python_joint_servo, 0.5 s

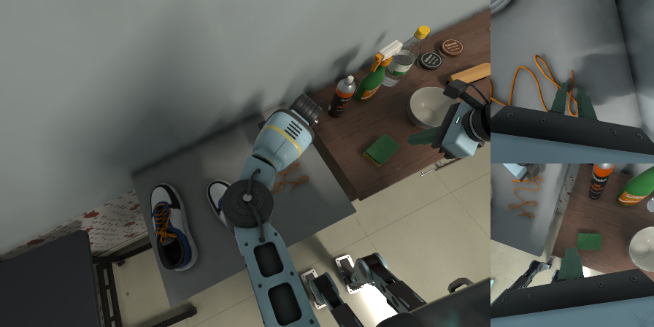R joints 108 56 -77 139 -102 82 47, 399 -169 200, 32 23 -92, 57 -82 0, 0. L joints 102 6 -100 60 -115 90 127, 607 120 17, 15 40 -90, 94 -35 0, 20. Torso joints 440. Base. Camera 301 241 744, 35 -2 -94, -36 -93 -11
right.servo_j([1.892, 0.985, -1.344, 2.420, -1.772, 1.433, 0.828])
right.gripper.move(0.000)
left.servo_j([1.775, 0.112, -1.737, 1.039, -2.009, 1.576, 2.210])
left.gripper.move(0.020)
torso.move(0.440)
base.move(0.000, 0.000, 0.000)

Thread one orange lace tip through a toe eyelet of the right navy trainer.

left.servo_j([1.776, 0.119, -1.735, 1.062, -2.012, 1.577, 2.226])
left.gripper.move(0.000)
